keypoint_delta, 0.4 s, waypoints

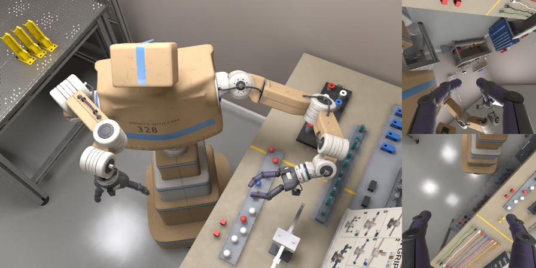R -330 1108 427, 0 100 0, 99 0 12, 126, tips 0 -74 146, 0 74 147. L 68 1240 486, -94 28 -18, 8 -35 -93, 24, tips 0 21 146, 0 -20 146. Base. Camera 2365, -7 87 49, 100 8 0

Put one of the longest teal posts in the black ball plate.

R500500500499500499499500499 L597476559558558441525540447t500500500i500500500 B500500500
